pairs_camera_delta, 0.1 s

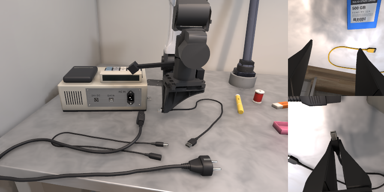R 59 33 535, -2 90 44, -15 -44 89, 11. L 643 41 375, -6 92 40, 99 11 -11, 75. Camera 301, 2 -90 -43

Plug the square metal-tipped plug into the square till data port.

R: position x=-22 y=-18 z=-13 rotation rx=-0.5 ry=+14.7 rz=+7.2 grip=-5 | L: position x=+0 y=+0 z=+0
